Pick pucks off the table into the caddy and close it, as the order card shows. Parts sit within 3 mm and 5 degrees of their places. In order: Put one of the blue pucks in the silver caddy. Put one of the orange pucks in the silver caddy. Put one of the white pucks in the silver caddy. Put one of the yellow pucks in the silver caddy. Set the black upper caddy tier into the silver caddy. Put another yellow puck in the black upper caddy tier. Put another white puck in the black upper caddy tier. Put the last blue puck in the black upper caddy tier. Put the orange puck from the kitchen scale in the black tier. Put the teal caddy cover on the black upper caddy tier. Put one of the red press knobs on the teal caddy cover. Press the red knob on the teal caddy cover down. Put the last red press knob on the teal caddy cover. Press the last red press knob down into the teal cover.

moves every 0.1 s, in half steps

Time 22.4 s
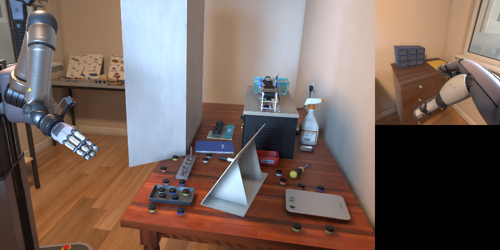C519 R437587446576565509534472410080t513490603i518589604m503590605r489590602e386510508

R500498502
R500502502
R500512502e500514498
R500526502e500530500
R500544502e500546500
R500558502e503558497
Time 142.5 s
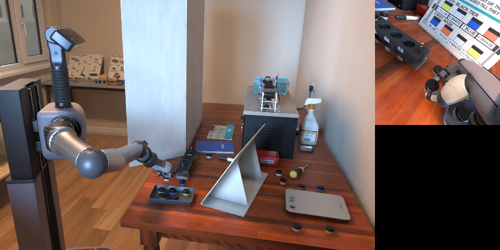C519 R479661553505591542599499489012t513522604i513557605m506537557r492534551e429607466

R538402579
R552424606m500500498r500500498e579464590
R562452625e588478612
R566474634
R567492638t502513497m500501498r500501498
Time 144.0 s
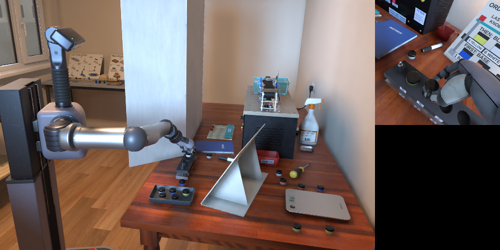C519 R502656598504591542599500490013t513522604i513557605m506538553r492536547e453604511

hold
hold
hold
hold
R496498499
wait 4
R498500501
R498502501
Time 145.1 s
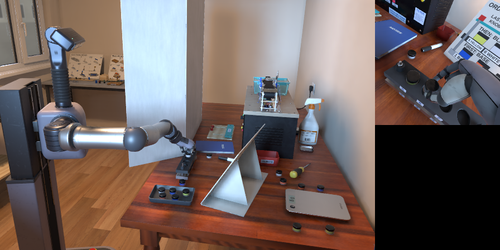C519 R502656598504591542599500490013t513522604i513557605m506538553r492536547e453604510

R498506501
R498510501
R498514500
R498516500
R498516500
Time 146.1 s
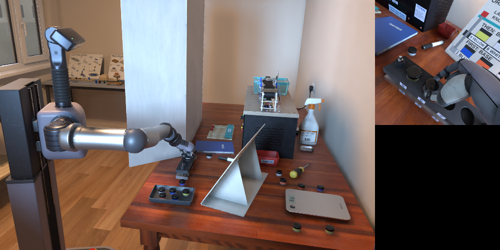C519 R502659598504591542599500490013t513522604i513557605m506538553r492536547e453606510

Rt500499500i500501500
Rt499498500i500502500
Rt500497500i501503500
Rt500496500i501503500
Rt500492500i500505500m500499504r500499503
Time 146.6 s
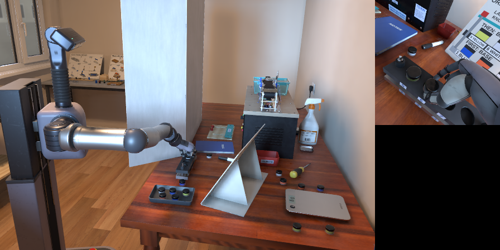C519 R502659598504591542599500490019t514518604i514562605m506538553r492536547e453606510

Rt499492500i499504500m500498506r500498505
Rt499493500m500498506r500498505
Rt499495500m499500505r500499505
R498496501t499500500m499501504r500500503
R497474497t500502500
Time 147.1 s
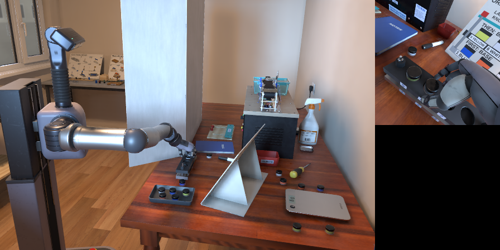C519 R502659598504591542599500490027t512511604i513565605m505536561r492533555e453606510

R497446487502502500500i499501500r500500501
R491430454504506499500r500500501e488468448
R484432414507512498500e477476410
R476454379507514498500
R473476357509516498500
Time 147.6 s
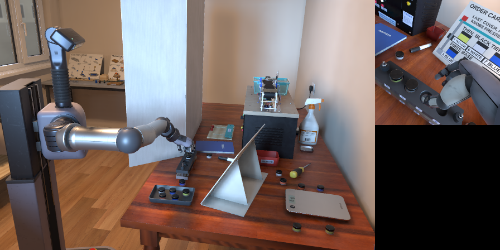C519 R500648585508589545599499484026t513512604i512565605m505537562r492533555e451602499

R471500349509516498500
R470516348508516500500
R470524348508516500500e414522374
R471530353508514500500e407526386
R474538370506514499500
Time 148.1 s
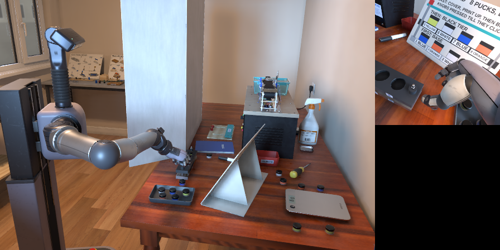C519 R495652556513586549597500474026t513512604i512565605m505537562r492534555e437604474

R480540396507512498500
R485532435
R492520465
hold
hold
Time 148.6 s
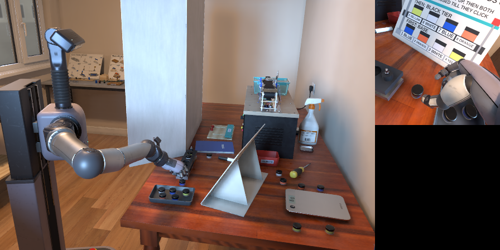C519 R493657545516585551595500470026t513512604i512565605m505537562r492534555e427607465

hold
hold
R503518513
R508536527
R510550535
R512552536
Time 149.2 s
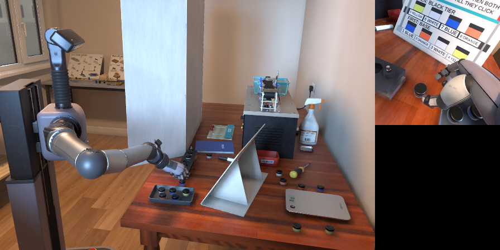C519 R494661547516585551595500470026t513512604i512565605m505537562r492534555e429608467

R507548531
R506538524
R502524517
R501512511
hold
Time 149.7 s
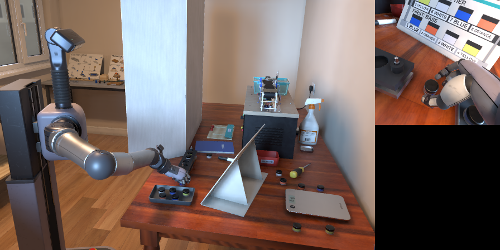C519 R495668551516585551595500470026t513512604i512565605m505537562r492534555e434611471

hold
hold
hold
Rt500505500i500495500
hold
hold
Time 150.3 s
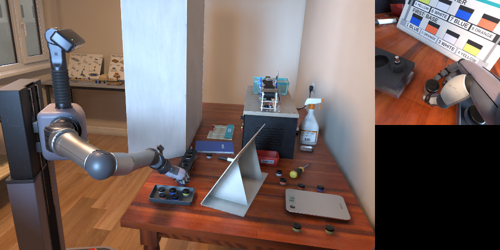C519 R495668552516585551595500470020t513516604i512562605m505537562r492534555e434611471

Rt500504500i500496500
Ri500496500
Rt500503500i500496500
Rt500503500i500496500
Rt500504500i500496500
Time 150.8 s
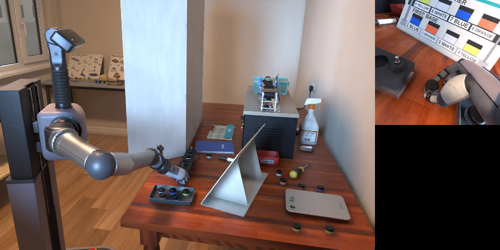C519 R495668552516585551595500470015t513520604i513558605m505537562r492534555e434611471

Rt500502500i500497500
Rt500507498i501492498m500500499r500501498
Rt501512497i502487496m500500497r500500497
Rt501513497i502487496
R500486502t501514496i502487496m500500497r500500498
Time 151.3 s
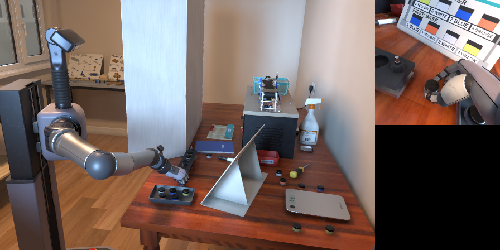C519 R495668552516585551595500470013t513521604i513556605m505537559r492534553e434611471

R500460502m500500497r500500498e495488495
R500428508r500500498e497474495
R501402521t501514497m500500497r500500498e503466503
R504390542
R506394569m500500498r500500498
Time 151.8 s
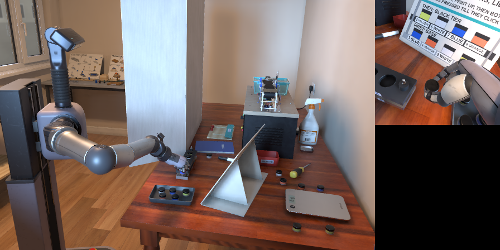C519 R496653555516585551595500470013t513521604i513556605m505537555r492534550e434606471

R508412595m500500498r500500498
R510434616
R513460629e567480603
R513480637t502514496m500501499r500501499e566492617
R513510623e554508608
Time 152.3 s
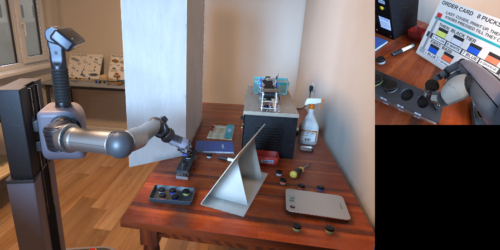C519 R498643577516585550595500470013t513521604i513556605m505537553r492534548e446601487

R508544595e539526586
R504568561
R501572531r499501499
R499556514
R499534506
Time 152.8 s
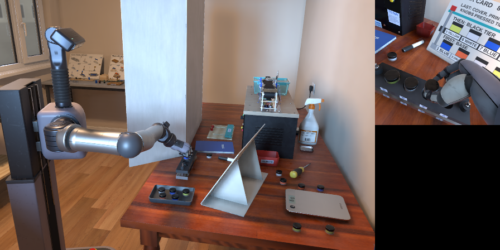C519 R499654587516585550595500470013t513521604i513556605m505538553r491536547e451606499

hold
hold
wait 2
R498500500
R498502500
R500506500
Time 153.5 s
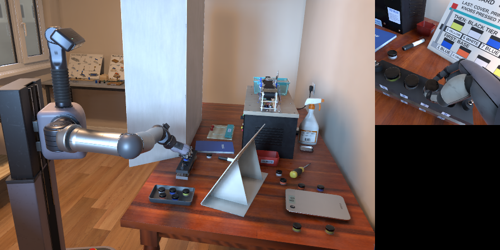C519 R499656587516585551595500470013t513521604i513556605m505538553r491536547e451607500

R500508500
R500512500
R498514501
R498516501
R498514501
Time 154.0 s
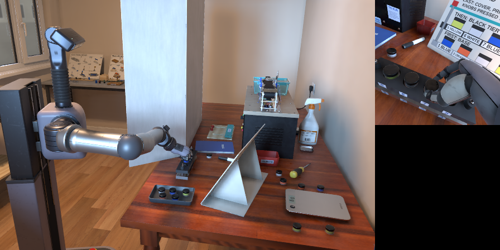C519 R499658587516585551595500470013t513521604i513556605m505538553r491536547e451608500

hold
hold
hold
Rt501513497
Rt500506499i500494499
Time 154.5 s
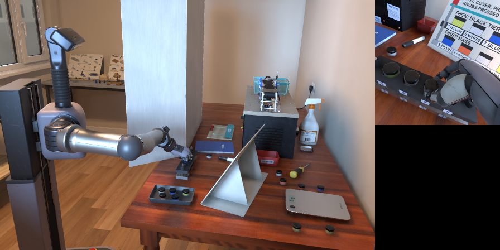C519 R499659587516585551595500470013t514522604i513557605m505538553r491536547e451608500

R500502502t500499500i500501500
Rt500498500i500502500
Rt500498500i500503500
Rt500497500i500504500
Rt499493500i500507500m500499503r500499502
